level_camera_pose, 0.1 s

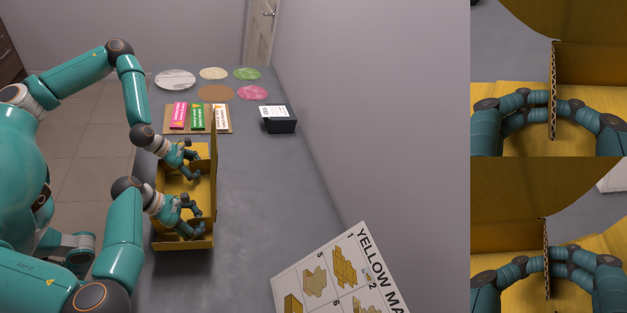R -39 697 436, 76 65 5, 6 0 -100, 0, tips 0 -9 127, 12 6 130, -12 5 131. L -64 720 661, 73 68 5, 7 0 -100, 0, tips 0 9 128, 12 -6 130, -12 -6 128. Base. Camera 1537, 5 69 72, 100 -8 0
R490674359576565505506500400000t500500500i500500500m500500500 L484680415573568505507500400000t500500500i500500500m500500500 B500500500

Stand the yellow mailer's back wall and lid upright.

R490676359575566504506500400000t500512493i500492497m500485488 L484683415576565505507500400000t500489492i500512494m500508495
